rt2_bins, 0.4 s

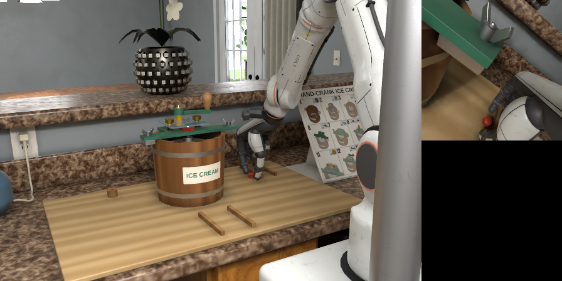R 701 -121 33, 0 0 -100, 100 1 0, 22, tips 21 36 177, 22 97 178, 9 62 106, -14 57 94, -30 55 85. Base. Camera -346 516 430, 88 -42 -24, -44 -90 -3

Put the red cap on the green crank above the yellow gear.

0 128 128 128 128 128 128 234 128 132 128 128 123 128 128 128 128 128 128 128 128 128 128 128 128 128
